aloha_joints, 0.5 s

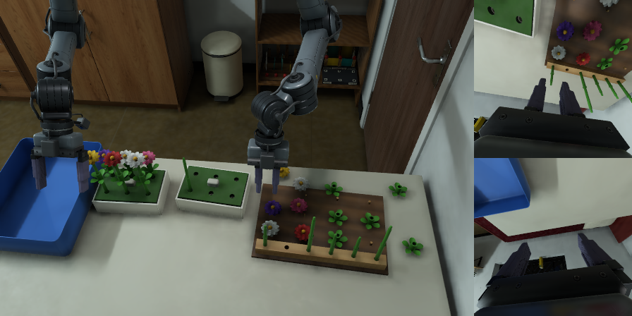R joints -13 19 -13 121 -8 -71 29, 450 -220 1042, 57 0 -82, 0 100 0, 94. L joints -20 21 -3 118 -46 -70 60, 356 252 963, 34 0 -94, -1 100 0, 30. Torso joints 639. Base. Camera 964 294 1787, -64 -12 -76, -12 99 -5
[-0.349, 0.360, -0.044, 2.061, -0.797, -1.224, 1.045, 0.32, -0.228, 0.326, -0.222, 2.120, -0.135, -1.235, 0.512, 1.00, 0.639, 0.000, 0.000, 0.000]

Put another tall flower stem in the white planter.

[-0.293, 0.389, 0.136, 1.869, -0.840, -1.091, 1.019, 0.32, -0.229, 0.326, -0.221, 2.120, -0.136, -1.235, 0.512, 1.00, 0.639, 0.000, 0.000, 0.000]
